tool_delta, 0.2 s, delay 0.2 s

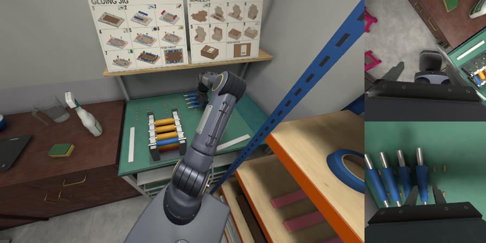R 129 589 678, -3 99 12, 22 12 -97, 38. L -490 247 56, 0 100 0, 53 0 85, 110. Base. Head -58 49. Camera 639, 0 75 66, 100 0 0

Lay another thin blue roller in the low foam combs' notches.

R505494522500500500500 L500500500500500500500 B500500500 E501499
